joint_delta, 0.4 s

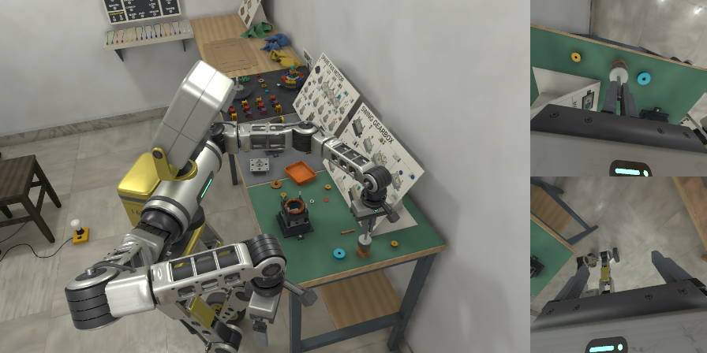R joints -19 128 34 106 -54 89 -147, 380 -308 292, 0 0 -100, 0 -100 0, 110. L joints 90 18 -86 59 -92 93 -19, 570 122 125, 0 0 -100, -86 -51 0, 8. Torso joints 390. Base. Camera 513 -693 1055, -23 71 -67, 96 26 -5

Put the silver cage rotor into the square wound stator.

R501500500501500500501500 L572526531548539580528492
